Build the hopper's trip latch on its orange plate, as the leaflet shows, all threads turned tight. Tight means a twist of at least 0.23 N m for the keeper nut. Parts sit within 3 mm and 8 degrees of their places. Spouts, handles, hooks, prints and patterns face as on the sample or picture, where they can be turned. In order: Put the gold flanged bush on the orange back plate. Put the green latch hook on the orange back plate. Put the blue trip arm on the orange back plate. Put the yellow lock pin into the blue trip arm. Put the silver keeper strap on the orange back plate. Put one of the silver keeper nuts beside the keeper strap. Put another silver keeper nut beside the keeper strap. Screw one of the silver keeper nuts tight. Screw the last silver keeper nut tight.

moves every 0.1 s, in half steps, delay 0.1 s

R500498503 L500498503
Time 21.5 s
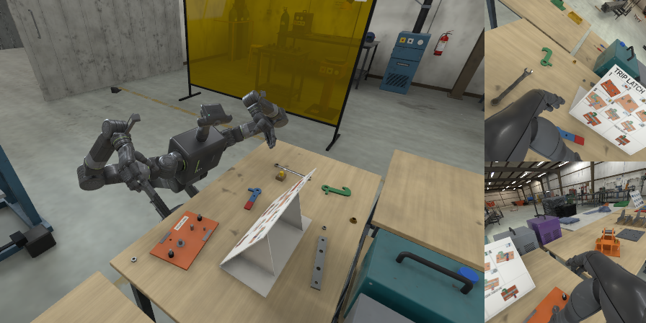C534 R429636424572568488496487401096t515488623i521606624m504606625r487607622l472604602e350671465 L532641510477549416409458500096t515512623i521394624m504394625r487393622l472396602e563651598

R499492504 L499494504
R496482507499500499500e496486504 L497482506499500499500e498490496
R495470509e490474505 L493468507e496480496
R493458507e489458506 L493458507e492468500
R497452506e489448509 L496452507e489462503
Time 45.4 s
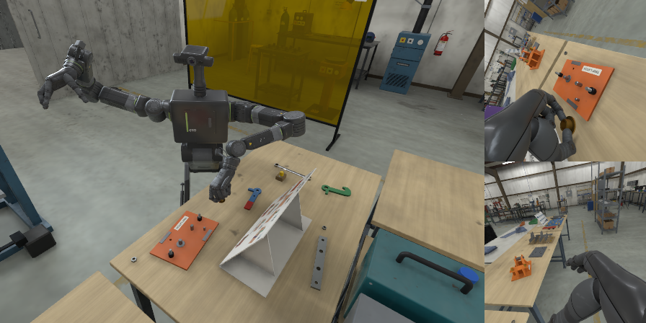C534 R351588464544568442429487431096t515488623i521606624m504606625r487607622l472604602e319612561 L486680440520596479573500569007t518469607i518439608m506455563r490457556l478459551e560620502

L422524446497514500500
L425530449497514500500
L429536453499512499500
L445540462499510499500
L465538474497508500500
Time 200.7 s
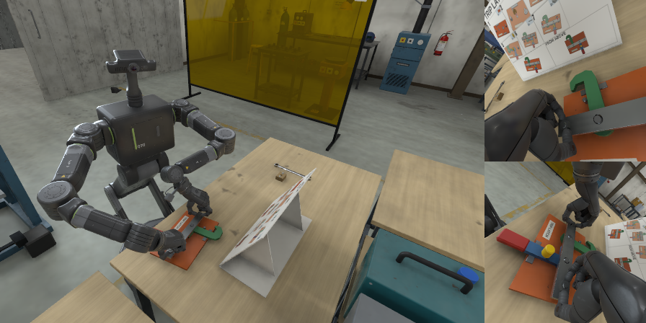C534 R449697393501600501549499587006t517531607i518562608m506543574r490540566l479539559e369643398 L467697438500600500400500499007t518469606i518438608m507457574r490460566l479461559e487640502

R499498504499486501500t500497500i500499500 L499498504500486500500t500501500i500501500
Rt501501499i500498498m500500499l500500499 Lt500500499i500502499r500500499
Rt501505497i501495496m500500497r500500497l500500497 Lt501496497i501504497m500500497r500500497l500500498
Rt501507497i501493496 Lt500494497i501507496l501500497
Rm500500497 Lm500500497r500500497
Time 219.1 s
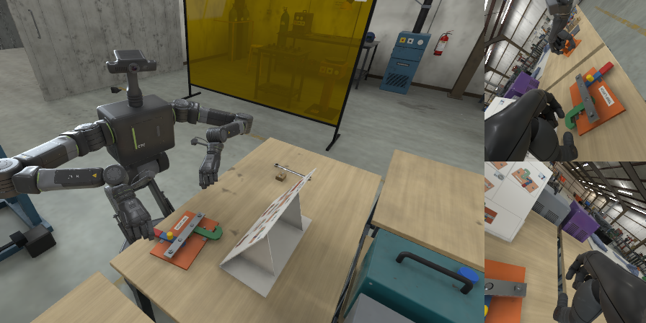C534 R432668386519595477566470431014t517527606i517568608m506543574r490540566l479539559e327624400 L476668455512596473526523594014t517474607i517433608m507457574r491460565l478461559e510644561

R489492498493492499500 L506492514493492499500
R496498499 L503498505
hold
hold
R500498503
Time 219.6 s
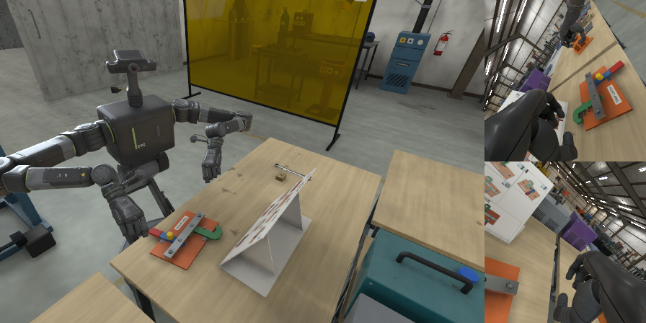C534 R429666385521594474569467436014t517527606i517568608m506543574r490540566l479539559e323625401 L477666458515594470521527594014t517474607i517433608m507457574r491460565l478461559e510644564

hold
hold
hold
hold
hold
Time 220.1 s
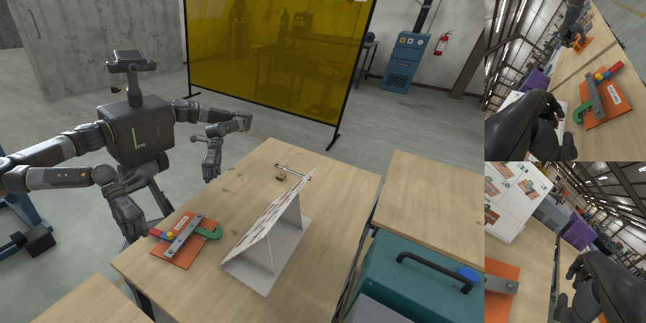C534 R429666385521594474569467436014t517527606i517568608m506543574r490540566l479539559e323625401 L477666458515594470521527594014t517474607i517433608m507457574r491460565l478461559e510644564

hold
hold
hold
hold
hold
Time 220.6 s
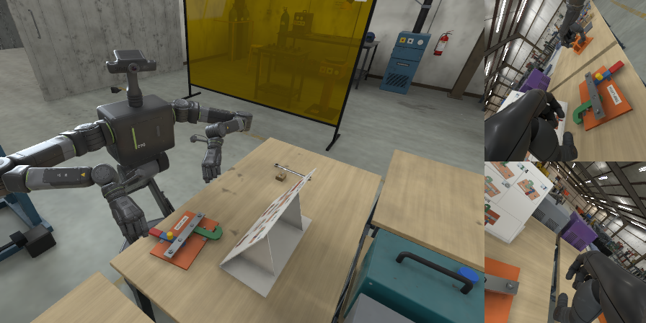C534 R429666385521594474569467436014t517527606i517568608m506543574r490540566l479539559e323625401 L477666458515594470521527594014t517474607i517433608m507457574r491460565l478461559e510644564

done
